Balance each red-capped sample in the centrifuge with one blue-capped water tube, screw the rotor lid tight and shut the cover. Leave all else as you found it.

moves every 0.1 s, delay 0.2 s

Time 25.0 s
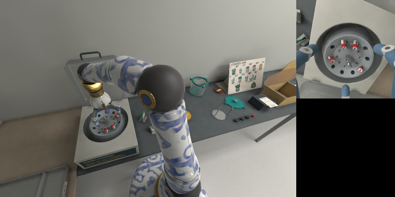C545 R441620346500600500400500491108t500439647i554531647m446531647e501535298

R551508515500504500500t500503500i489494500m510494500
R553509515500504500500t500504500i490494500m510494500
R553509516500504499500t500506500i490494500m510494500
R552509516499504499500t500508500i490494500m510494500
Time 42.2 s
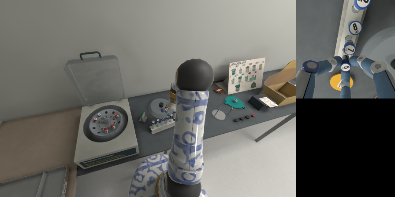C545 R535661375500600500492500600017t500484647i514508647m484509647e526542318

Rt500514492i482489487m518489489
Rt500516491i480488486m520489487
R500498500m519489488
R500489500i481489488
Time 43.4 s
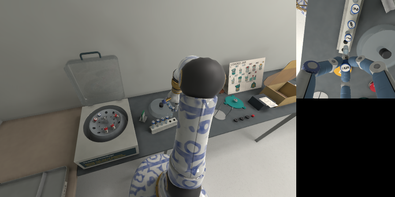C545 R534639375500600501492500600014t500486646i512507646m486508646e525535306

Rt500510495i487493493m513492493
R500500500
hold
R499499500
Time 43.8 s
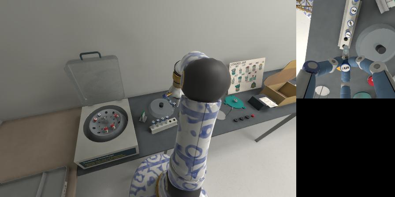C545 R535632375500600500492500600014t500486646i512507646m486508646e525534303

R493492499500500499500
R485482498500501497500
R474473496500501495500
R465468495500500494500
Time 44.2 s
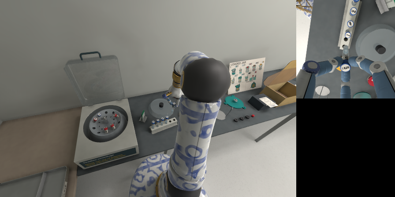C545 R533631375501600500492500600014t500486646i512507646m486508646e524534302

R457469494499500493500
R453473493499500493500t500512494i484492491m515491491
R449480492499500493500t500514493i483490489m517490490
R447486492500500493500t500515492i481489488m518488488
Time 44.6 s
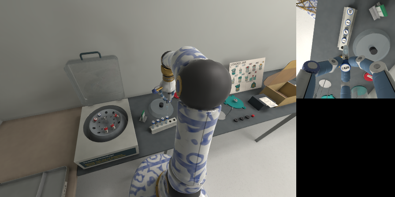C545 R520618373509600500493501600014t500486646i512507646m486508646e520532296

R446493492500500493500t500514493i483490490m516489490
R445499492500501493500t500510495i487493493m513492493
R444501492500501493500
R444502491500500493500
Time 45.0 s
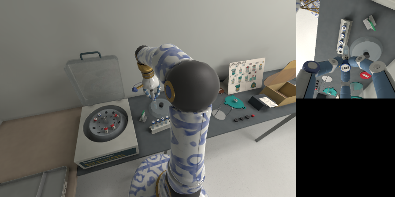C545 R499612369520598499493502600014t500486646i512507646m486508646e514532296

R445502491499500494500t500511495
R445502491499500494500
R445502491500500494500
R445502491500500494500t500512494i485492491m515490491
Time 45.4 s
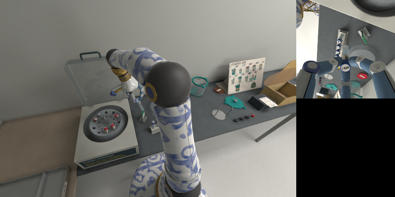C545 R476613365530596499494503600014t500485646i512507646m486508646e504536302

R445502491500500493500i486492492m514491492
R445504491500500493500t500513493i484491490m516490490
R448509492500500494500t500515492i482490489m517489489
R453516492500500495500i481490488m518488488
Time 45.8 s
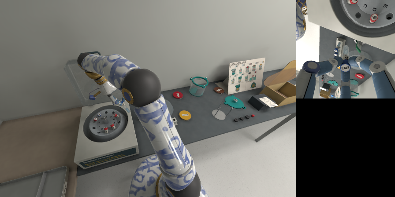C545 R453613362539592498495504600014t500485646i512507646m486508646e489545309

R467528494500500496500t500515492
R482536497
R494533499t500513494i484491491m515490491
R499525500500500500500t500514492i482490489m517489489
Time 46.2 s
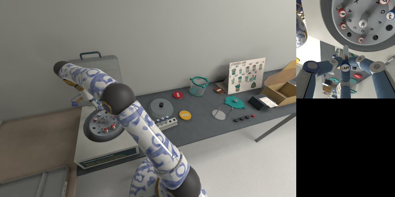C545 R435620358546589497495505600014t500486646i512507646m486508646e472559313

R501513500t500515492i481490488m518489488
Rt500511495i487493493m513492493
R501500500
hold
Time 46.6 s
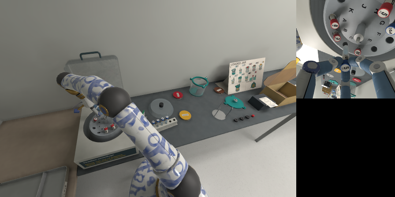C545 R433631358547588497496505600014t500486646i512507646m486508646e470563314

hold
R503504499
R505509498
R506511498
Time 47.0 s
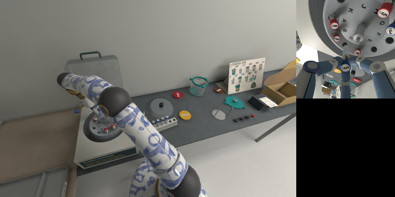C545 R433631358547588497495505600014t500485646i512507646m486508646e470563314

R506510499
R506511500499500499500
R506513500499500498500
R506516500500500497500
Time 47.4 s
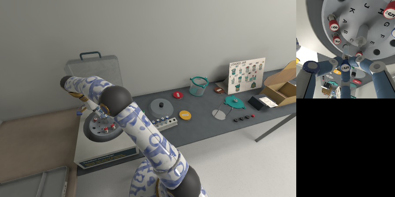C545 R435635357547588497496505600014t500485646i512507646m486508646e471561314

R507518499500500497500
R510519499e502502505
R511518500
R510515500
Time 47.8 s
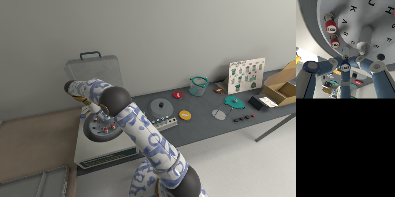C545 R438641357550586497496506600014t500485646i512507646m486508646e470563315

R506511499t500508496i490495495m510493495
R503506499t500503499i497498499m503498499
Rt500499500i501500500m500501500
Rt500499500i501500500m499501500
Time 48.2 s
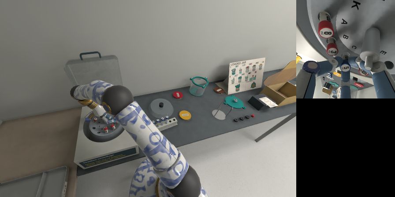C545 R442648357550586497496506600014t500485646i512507646m485508646e472563316

Rt500498499i502500499m499501499
R500500500t500498499i502501499m498501499
Rt500497500i503501500m497501500
Ri504501500m498501500
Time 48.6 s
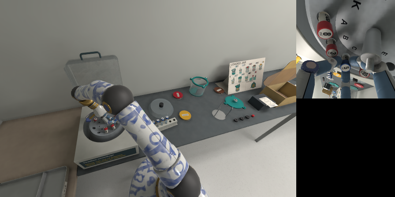C545 R442648357550586497496506600019t500483646i513509646m483510646e472563316

Rm500499500
Ri503501500m502499500
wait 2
R495490500
R489480500
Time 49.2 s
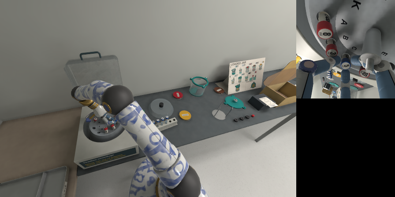C545 R442648357550586497496506600023t500481646i517510646m483510646e472563316

R486470500501500502500i500499501
R489464501501500505500t500498500i502500500m499501500
R502459502501502509500m498501500
R517462503502505513500t500498500i501501500
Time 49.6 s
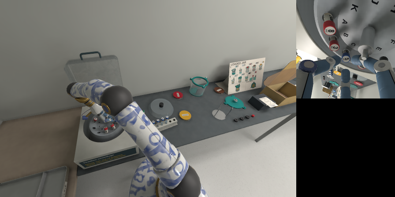C545 R438641357549587497496506600023t500481646i518511646m483509646e471562315

R536479505503508512500
R549496507503511509500
R554506508502512507500
R555507507503512506500m499501501
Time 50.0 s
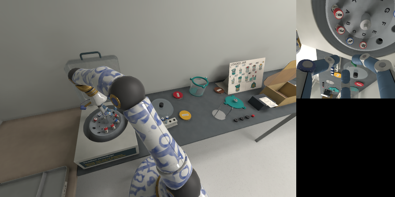C545 R444628358535594497501502600027t500479646i519511647m482510646e483549311

R556507507503512506500
R555507506503512507500
R555508507503512507500
R555508507503512506500
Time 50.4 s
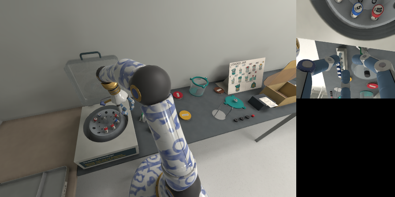C545 R466631361525597496519499598028t500478646i519511647m481511647e498540306

R555508507503513506500
R554508507503513506500
R553513506503512506500
R551518506503512506500
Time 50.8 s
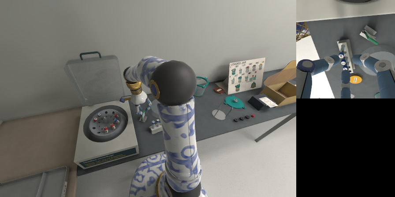C545 R489634364515599497536497593028t500478646i519511647m481511647e509535301

R546525505502512507500
R540528505502512506500
R530525504501509504500
R519519502501506503500
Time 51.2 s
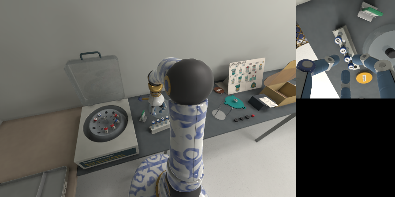C545 R509642367505600499553498585028t500478646i519511647m481511647e516534302

R509510500
R503503500
R500500500500501500500
hold
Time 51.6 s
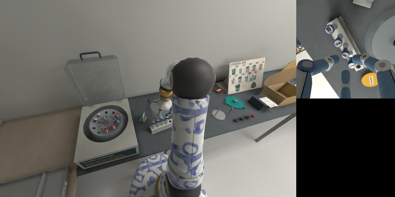C545 R518650368500600500561500580028t500478646i519511647m481511647e519536306

R500501500500500500500
R499508500
R499516500
R500519500
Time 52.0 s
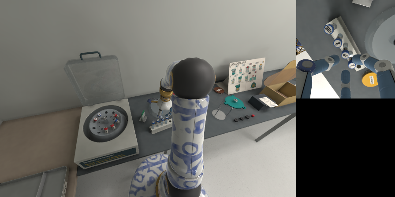C545 R519650368500600500561500579028t500478646i519511647m481511647e519536306

R500518500
R500516499
R500514499
R500508500
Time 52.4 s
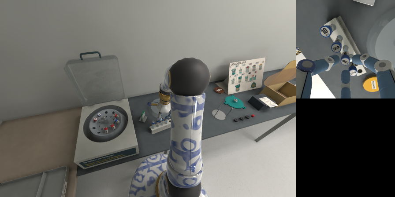C545 R518658369500600500561500579028t500478646i519511647m481511647e519538311

hold
hold
Rt500502500i498498500m503498500
Rt500504500i496497500m505497500
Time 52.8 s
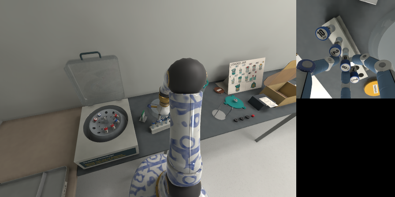C545 R518661368500600500561500579028t500478646i519511647m481511647e518539313

Rt500504500i496497500
Rt500504500i495498500m505497500
Rt500504500i495498500m505497500
Rt500504500i495498500m505497499
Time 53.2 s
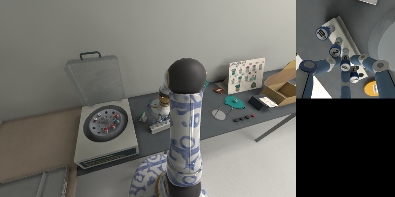C545 R518661368500600500561500579021t500482646i516509647m484509647e518539313

Rt500502499i496498498m505497497
Rt500508496i489493493m512493493
Rt500514492i482489487m519489487
Rt500516492i480489487m521488487
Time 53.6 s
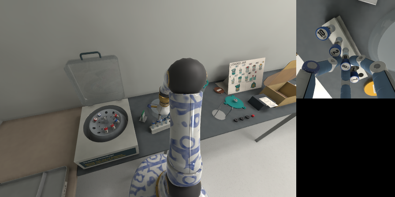C545 R518661368500600500561500579016t500484647i514508648m486508648e518539313

R500498500t500513493i484491490m517490489
R500490500t500510495i487493493m514492492
R500479500
R501468500
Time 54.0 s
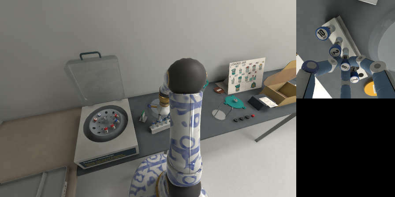C545 R518661368500600500561500579014t500484646i513507646m487507646e518539313

R501462500
R500456500t500511494i486492492m515491491
R500453500t500513494i484491491m517490490
R500460500t500515493i482490489m519489488
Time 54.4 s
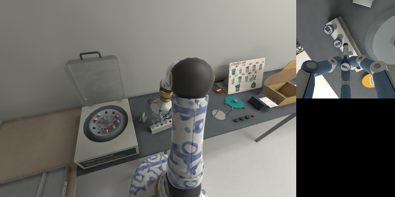C545 R519649368500600500561500579014t500484646i513507646m487507646e519535305

R500473500t500515492i481490488m519488487
R500487501
R500495500
Rt500513494i484491491m516489490
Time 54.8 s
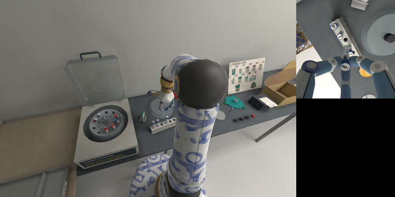C545 R518633368500600500561500579014t500485646i513507646m488508646e520532297

Rt500510495i487493493m513491492
R499499500
R493492500502499500500
R485483499503498501500
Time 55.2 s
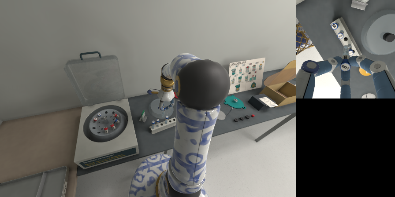C545 R518632368500600500561500579014t500484646i513507646m487507646e520532296

R474474498505496501500
R465469497507495501500
R457470496509494502500
R452474496509494502500
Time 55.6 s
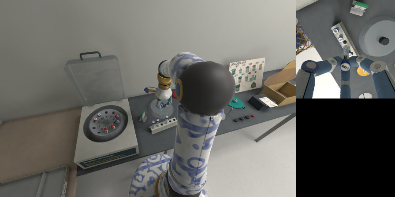C545 R512626368499600504559497581014t500484646i513507646m487507646e520530292

R448481497509494501500
R447488497509494501500
R446495496509494501500
R446499495508494501500t500512494i486492492m515491491
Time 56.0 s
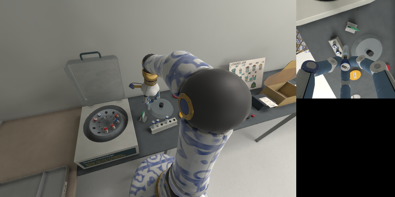C545 R493615367497599517552487585014t500484646i513507646m487507646e519529283

R445502495508494501500t500513493i484491491m517490490
R444502496509494501500t500512494i486492492m515491491
R444502496509494501500t500513494i484491491m516489490
R444502496509494502500t500515492i482490489m518488488
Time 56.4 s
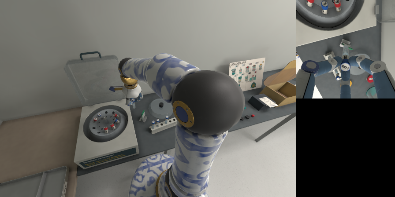C545 R470614365495596528544477587014t500484646i513507646m487507646e516529283

R445502496509494501500i482489488m519488487
R446503496509494501500m519488488
R448508496508494501500
R454516497507495501500
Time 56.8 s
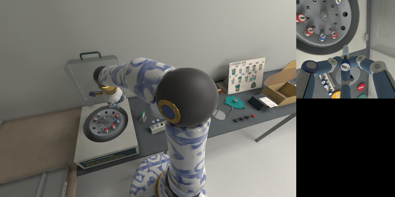C545 R447615364491592539538467586014t500485646i513507646m487507646e509531287

R467527498505497501500
R480535500503498501500
R493533501
R499525501501499501500
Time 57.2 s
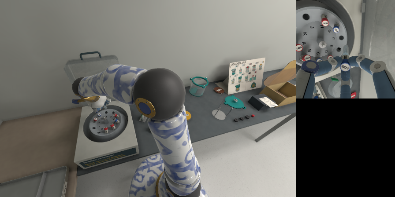C545 R428621362488588547532459585013t500484646i513507646m487507646e499534293

R501514500
Rt500511495i488493494m513491493
hold
Ri488493493m513491492
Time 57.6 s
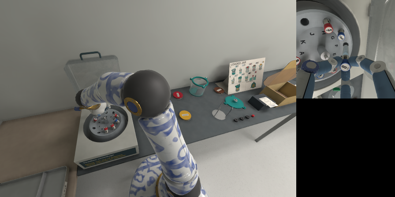C545 R426632363486587548532458585013t500484646i513507646m487507646e494537296

Ri487493493
hold
R500502502
R498505506e498504509
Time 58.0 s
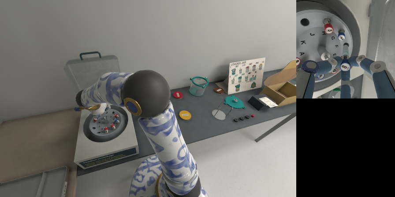C545 R426632363486587548532458585014t500484646i513507646m487507647e494537296

R497508508
R498509508499500500500
R499510506
R499511506
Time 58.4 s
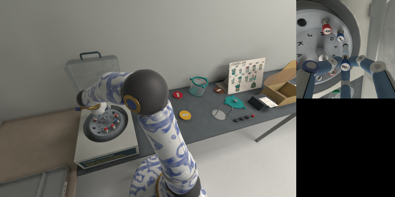C545 R425634365486587548532458585014t500484646i513507646m487507647e493538298

R498514508
R497518510
R497520511
R497520511
